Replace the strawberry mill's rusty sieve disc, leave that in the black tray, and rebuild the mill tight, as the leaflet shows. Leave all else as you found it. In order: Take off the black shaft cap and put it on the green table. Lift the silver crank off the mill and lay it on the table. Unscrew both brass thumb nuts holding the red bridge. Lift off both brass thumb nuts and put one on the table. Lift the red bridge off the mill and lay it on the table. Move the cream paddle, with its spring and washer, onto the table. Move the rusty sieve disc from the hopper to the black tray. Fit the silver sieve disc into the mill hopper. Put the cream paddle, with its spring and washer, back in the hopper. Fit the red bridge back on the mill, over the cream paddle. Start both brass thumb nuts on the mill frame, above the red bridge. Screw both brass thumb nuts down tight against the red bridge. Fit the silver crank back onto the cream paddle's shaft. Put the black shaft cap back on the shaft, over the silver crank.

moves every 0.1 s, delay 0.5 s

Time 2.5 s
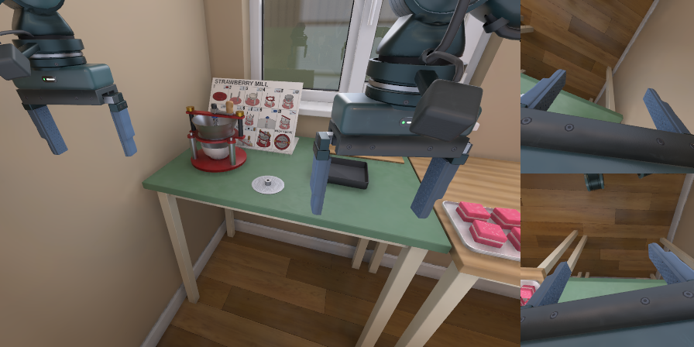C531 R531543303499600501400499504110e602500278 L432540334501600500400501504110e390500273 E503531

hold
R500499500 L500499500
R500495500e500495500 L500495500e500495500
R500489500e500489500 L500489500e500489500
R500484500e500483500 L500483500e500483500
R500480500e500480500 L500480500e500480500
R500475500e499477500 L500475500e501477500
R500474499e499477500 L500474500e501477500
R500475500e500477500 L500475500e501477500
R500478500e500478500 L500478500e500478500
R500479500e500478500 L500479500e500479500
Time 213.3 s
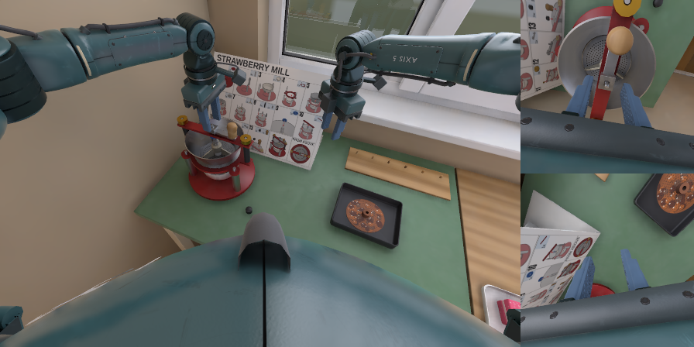C552 R546606369500600500541500409038e587532309 L468597369500600500462500408040e419533312 E501553

L524535466
L518544472
L514549478500499499500
L510552485
L506553491e510527501
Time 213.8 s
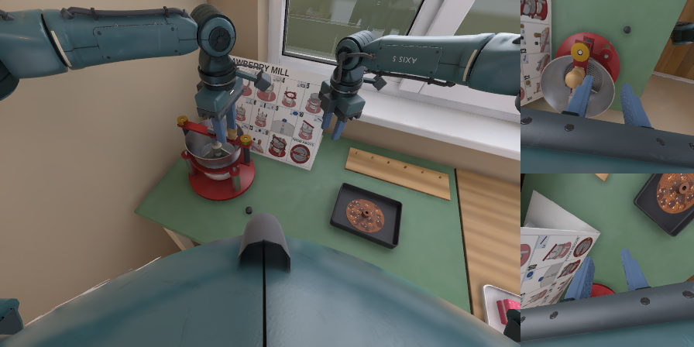C552 R546606369500600500541500409038e587532309 L483593346500600501463500407040e418529311 E501553

L503554495e511526500
L501554498500499500500
L501549499
L500540499
L500525500
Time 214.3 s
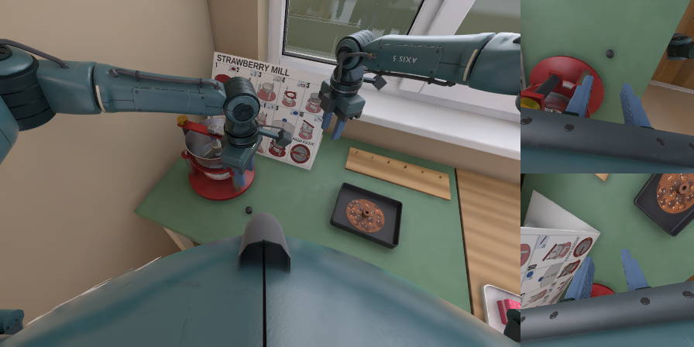C552 R546606369500600500541500409038e587532309 L491615335500600500464500407040e422539312 E501553

hold
L500502500
hold
hold
L499508500
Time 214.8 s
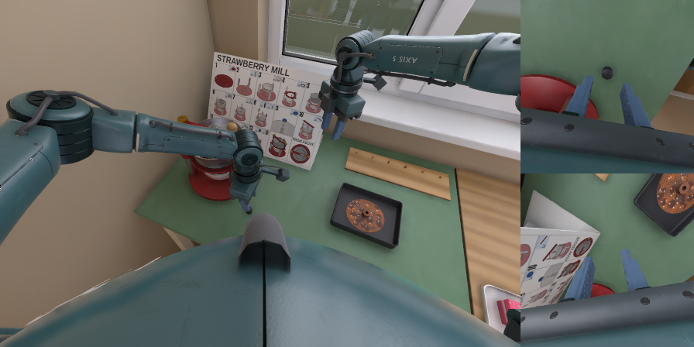C552 R546606369500600500541500409038e587532309 L492641333500600500465500406040e428554311 E501553

L499517500
L499519500e505509498
L500516501e506506499
L500512500
L500509500
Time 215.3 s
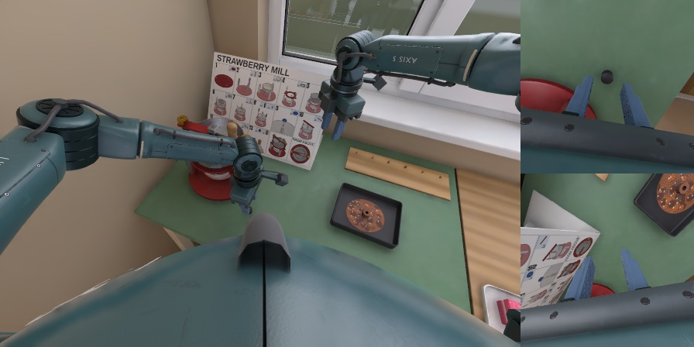C552 R546606369500600500541500409038e587532309 L492645334500600500465500406040e429556311 E501553

L500505500
hold
hold
L500499500500500500460
hold
